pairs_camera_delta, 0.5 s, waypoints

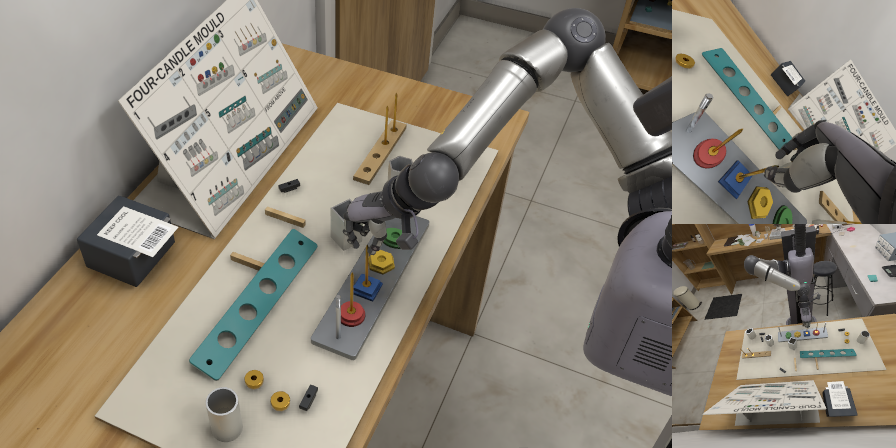R 44 34 1264, 0 69 72, -90 -31 30, 7, tips 13 26 105, 13 53 106, 6 37 62, -8 34 55. Base. Camera 1063, 0 -69 -72

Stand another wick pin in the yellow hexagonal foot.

position x=+13 y=-89 z=+32 rotation rx=+0.0 ry=+0.0 rz=+0.1 grip=+1 thumb thumb_x=+0 thumb_y=+0 thumb_z=+0 index index_x=+0 index_y=+0 index_z=+0 middle middle_x=+0 middle_y=+0 middle_z=+0 ring ring_x=+0 ring_y=+0 ring_z=+0 | base forward=+0 left=+0 turn_left=+0.0
